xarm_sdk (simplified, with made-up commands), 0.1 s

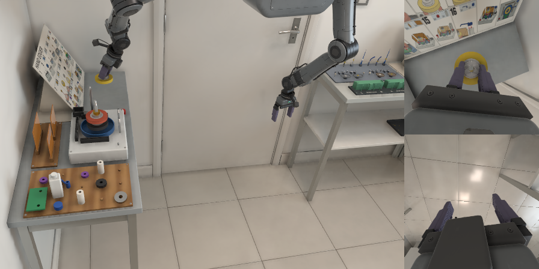R 170 -270 670, 0 0 -100, 11 -99 0, 94. L 414 595 909, 28 34 -90, 76 -65 0, 33. Base. Camera -1148 839 1777, 71 -35 -61, -38 -92 8
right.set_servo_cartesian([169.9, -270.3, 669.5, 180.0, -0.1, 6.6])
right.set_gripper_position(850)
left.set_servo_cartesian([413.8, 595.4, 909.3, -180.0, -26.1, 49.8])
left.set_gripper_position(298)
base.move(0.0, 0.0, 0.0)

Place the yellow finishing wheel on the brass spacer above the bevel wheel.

right.set_servo_cartesian([170.2, -270.2, 669.6, 179.9, -0.1, 6.6])
left.set_servo_cartesian([370.9, 607.0, 946.3, -180.0, -25.9, 49.8])
left.set_gripper_position(4)
base.move(-0.1, -0.3, 0.0)
